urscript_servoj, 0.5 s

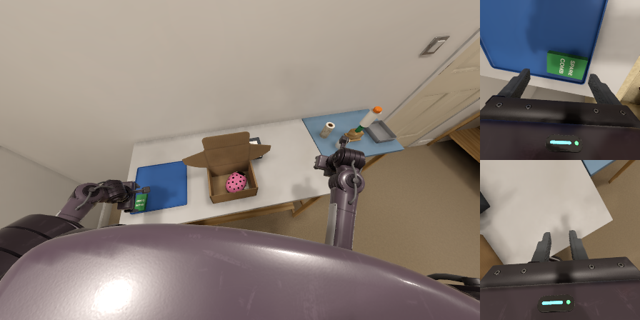R joints -3 -2 11 109 -1 -83 -2, 501 -295 995, 38 -5 -92, -14 -99 0, 30. L joints -35 43 20 93 -45 -43 -26, 297 532 861, 16 23 -96, -94 -26 -22, 100. Torso joints 909. Base. Camera 122 12 1605, 52 7 -85, 13 -99 0
servoj([-0.0513, -0.0294, 0.1884, 1.9043, -0.0201, -1.4549, -0.0314]) # right
rq_move(185) # right
servoj([-0.6133, 0.7485, 0.3440, 1.6212, -0.7900, -0.7566, -0.4454]) # left
rq_move(23) # left
set_torso([0.909])
set_base([0.000, 0.000, 0.0000])

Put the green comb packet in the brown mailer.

servoj([-0.0515, -0.0300, 0.1895, 1.9044, -0.0205, -1.4547, -0.0320]) # right
servoj([-0.5999, 0.7716, 0.3422, 1.5810, -0.8081, -0.7450, -0.4615]) # left
set_base([0.000, 0.000, 0.0001])
